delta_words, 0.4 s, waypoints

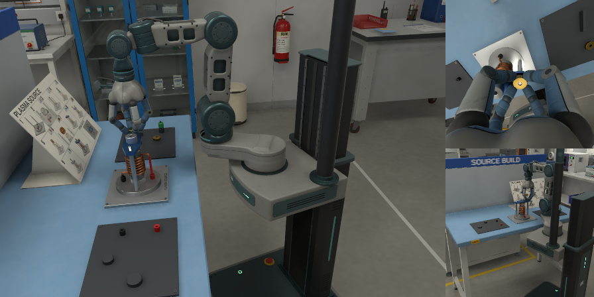R -298 487 1058, 0 100 0, 87 0 49, 25, tips 0 -22 157, 23 0 157, 0 22 157, -22 0 156. Base. Camera 1552, -1 47 88, 100 3 0

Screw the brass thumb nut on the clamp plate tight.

R up 2 tipaway 0 open 10t500494500i505500500m500504500r494500501 B500500499
